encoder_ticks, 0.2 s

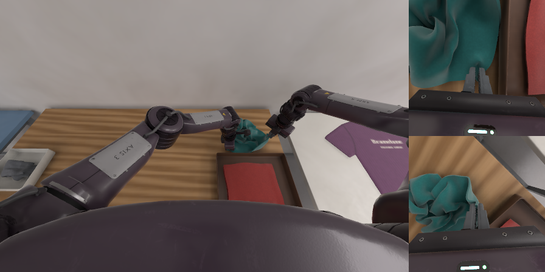R joints 89 56 -114 86 -61 -2 -15, 519 -355 106, 10 -1 -100, -71 -70 -6, 3. L joints 72 -19 -120 38 -51 14 58, 490 -155 17, -2 -22 -98, -99 13 -1, 6. Torso joints 859. Base. Head 0 57. Camera 126 -3 716, 54 0 -84, 0 -100 0
3061,2687,756,3027,1355,2021,1882,3,2873,1830,681,2485,1471,2207,2710,6,859,0,0,2048,2049,2700

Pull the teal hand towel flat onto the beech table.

3061,2688,756,3026,1355,2022,1882,0,2868,1829,679,2482,1473,2207,2710,7,859,0,0,2048,2049,2700
